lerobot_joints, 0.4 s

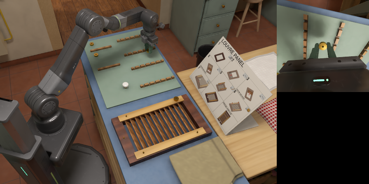R joints 28 59 42 0 80 10, 636 -383 958, 0 0 -100, -62 -79 0, 25. Torso joints 451. Base. Camera -555 -634 2001, 62 16 -76, 26 -97 0
{"j1.pos": 28.2, "j2.pos": 58.7, "j3.pos": 41.8, "j4.pos": -0.2, "j5.pos": 79.5, "j6.pos": 10.0, "grip.pos": 23, "t1.pos": 451.5, "forward.pos": 0.0, "left.pos": 0.0, "turn_left.pos": 0.0}

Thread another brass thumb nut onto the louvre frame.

{"j1.pos": 34.2, "j2.pos": 54.1, "j3.pos": 44.6, "j4.pos": 0.1, "j5.pos": 81.7, "j6.pos": -11.9, "grip.pos": 0, "t1.pos": 451.4, "forward.pos": -0.1, "left.pos": 0.0, "turn_left.pos": 0.0}
